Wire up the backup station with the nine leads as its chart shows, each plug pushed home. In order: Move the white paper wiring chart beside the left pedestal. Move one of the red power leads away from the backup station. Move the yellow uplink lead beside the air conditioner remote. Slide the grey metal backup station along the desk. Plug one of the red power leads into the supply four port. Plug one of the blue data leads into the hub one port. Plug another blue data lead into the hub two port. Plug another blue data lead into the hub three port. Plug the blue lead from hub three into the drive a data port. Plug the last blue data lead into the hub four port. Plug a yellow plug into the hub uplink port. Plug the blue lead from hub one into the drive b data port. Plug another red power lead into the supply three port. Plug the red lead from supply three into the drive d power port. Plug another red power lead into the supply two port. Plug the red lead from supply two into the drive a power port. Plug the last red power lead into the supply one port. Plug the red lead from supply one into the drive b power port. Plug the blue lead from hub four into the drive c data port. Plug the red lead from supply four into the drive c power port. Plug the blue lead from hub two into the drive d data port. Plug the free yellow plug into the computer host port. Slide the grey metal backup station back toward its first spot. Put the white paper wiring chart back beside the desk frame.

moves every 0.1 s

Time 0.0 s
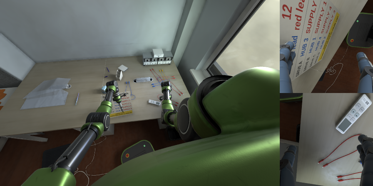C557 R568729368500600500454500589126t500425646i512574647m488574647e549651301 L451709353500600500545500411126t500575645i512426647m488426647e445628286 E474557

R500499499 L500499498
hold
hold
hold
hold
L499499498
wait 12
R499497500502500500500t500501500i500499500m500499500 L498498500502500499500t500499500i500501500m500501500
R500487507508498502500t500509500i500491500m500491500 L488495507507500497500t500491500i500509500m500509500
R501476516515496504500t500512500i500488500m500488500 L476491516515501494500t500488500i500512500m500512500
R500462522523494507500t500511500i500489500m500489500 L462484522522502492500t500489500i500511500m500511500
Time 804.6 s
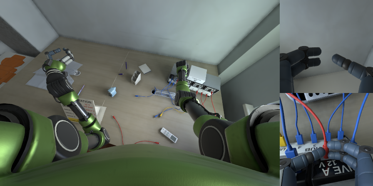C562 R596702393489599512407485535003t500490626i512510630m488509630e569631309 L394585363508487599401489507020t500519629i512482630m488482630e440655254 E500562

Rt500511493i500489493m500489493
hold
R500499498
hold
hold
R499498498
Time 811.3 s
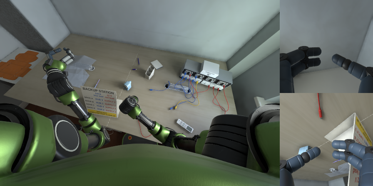C562 R479682323468592524426492433021t500480629i512519631m488518631e553655252 L396586364508487599401489507020t500519629i512482630m488482630e443655255 E500562

hold
hold
hold
hold
hold
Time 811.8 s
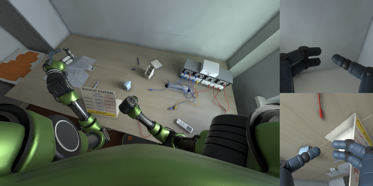C562 R477682322468592524426491433021t500480629i512519631m488518631e550655251 L394586363508487599401489507020t500519629i512482630m488482630e440655254 E500562

hold
hold
hold
R504511500499500496500t500498500i500502500m500502500
R504523499498500492500
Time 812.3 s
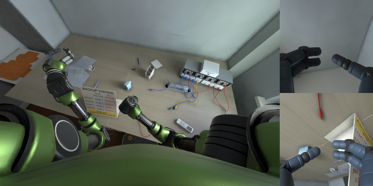C562 R477682322468592524426491433021t500480629i512519631m488518631e550655251 L395586363508487599401489507020t500519629i512482630m488482630e440655255 E500562

R503536498497499489500
R501543497496498487500 L500499498
R500547498493498487500
R499547499491499487500
R500542501490501490500
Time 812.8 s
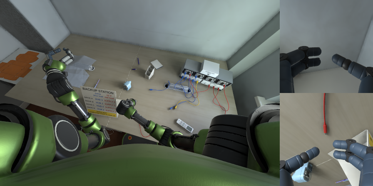C562 R478702322487598515427501432025t500478629i512520631m488520631e545655255 L394586363508487599401489507020t500519629i512482630m488482630e441655255 E500562

R501534503490502492500
R502520502493502496500
R501509501
hold
hold
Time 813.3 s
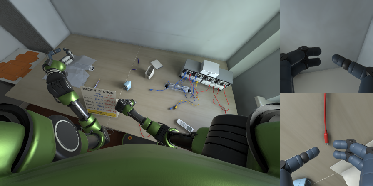C562 R478712322494600506425500433025t500478629i512520631m488520631e539653259 L395586363508487599401489507020t500519629i512482630m488482630e441655254 E500562

R501499499
R501501499
R501510499
R500520498
R500526498
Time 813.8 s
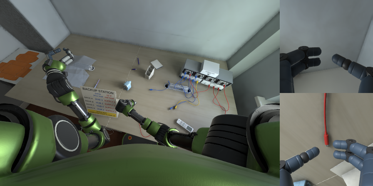C562 R478715322494600506425500434025t500478629i512520631m488520631e539653259 L395586363508487599401489507020t500519629i512482630m488482630e441655254 E500562

R500526498501500499500
R501522499
R501517499
R501513499500500501500
R501510499
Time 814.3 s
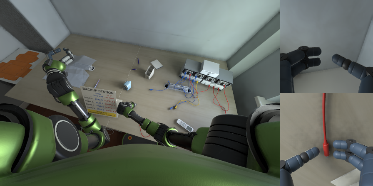C562 R478725322495600506425501434025t500478629i512520631m488520631e538653260 L395586363508487599401489507020t500519629i512482630m488482630e441655254 E500562

hold
hold
hold
hold
R500501499t500504501i500495500m500495500
hold
